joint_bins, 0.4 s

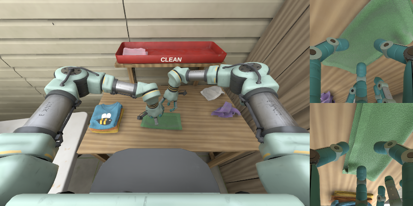R joints 92 20 -113 78 -97 77 50, 552 -87 97, -7 11 -99, -95 30 10, 45, tips 0 -30 147, 26 15 146, -26 16 146. L joints 89 15 -107 104 -123 78 136, 462 -9 98, 9 -12 -99, 39 92 -8, 45, tips 0 30 146, 26 -15 147, -26 -15 147. Torso joints 367. Base. Head 0 48. Camera 106 0 639, 66 0 -75, 0 -100 0

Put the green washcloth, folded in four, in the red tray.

122 108 121 113 121 127 110 79 128 128 128 128 128 128 128 128 128 125 105 118 112 127 133 114 80 128 128 128 128 128 128 128 128 128 128 128 128 128 128 128
